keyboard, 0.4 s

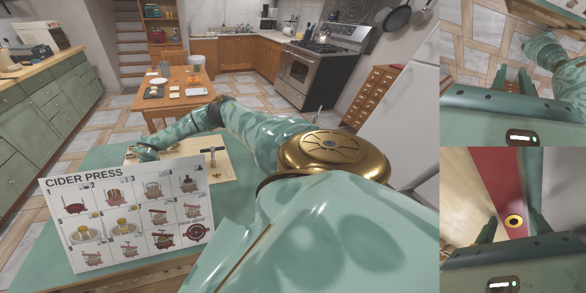R -279 566 381, -17 98 -5, 21 -1 -98, 68. L -419 238 -129, 0 100 -1, 96 0 28, 26. Base. Head -58 42. Camera 588, 0 67 74, 100 0 0

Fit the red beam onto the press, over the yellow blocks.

R> x37
